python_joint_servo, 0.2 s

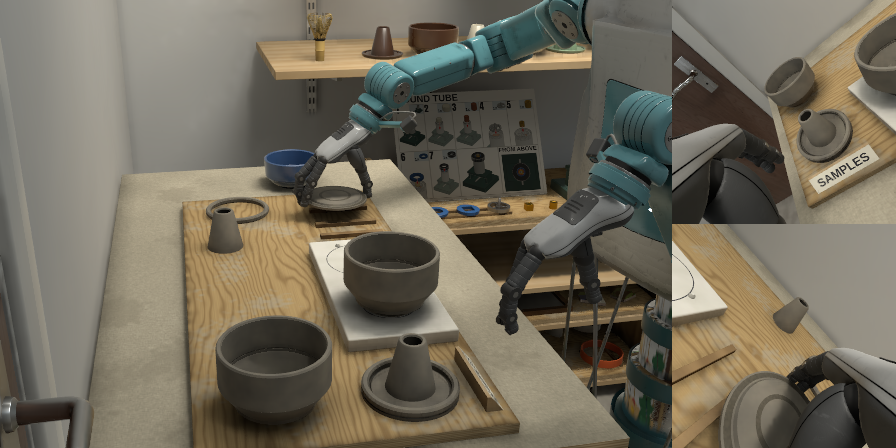R joints -28 66 20 115 50 -48 23, 399 -459 52, 1 0 -100, 100 -3 1, 96, tips 16 -14 121, 21 111 122, 4 111 123. L joints 16 -8 -15 139 -14 -115 4, 397 152 138, -5 0 -100, -100 0 5, 96, tips 15 12 123, 21 -106 124, 4 -106 125. Torso joints 305. Camera 917 758 555, -36 -85 -39, -92 39 1
right.servo_j([-0.491, 1.146, 0.342, 2.014, 0.878, -0.829, 0.405])
right.gripper.move(0.096)
right.move_thumb(0.016, -0.014, 0.121)
right.move_index(0.021, 0.111, 0.122)
right.move_middle(0.004, 0.111, 0.123)
left.servo_j([0.275, -0.132, -0.260, 2.434, -0.251, -2.006, 0.075])
left.gripper.move(0.096)
left.move_thumb(0.015, 0.012, 0.123)
left.move_index(0.021, -0.106, 0.124)
left.move_middle(0.004, -0.106, 0.125)
torso.move(0.305)

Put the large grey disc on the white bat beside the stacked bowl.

right.servo_j([-0.310, 1.163, 0.137, 2.111, 0.767, -0.902, 0.538])
right.gripper.move(0.095)
right.move_thumb(0.015, -0.009, 0.122)
right.move_index(0.021, 0.102, 0.125)
right.move_middle(0.004, 0.106, 0.124)
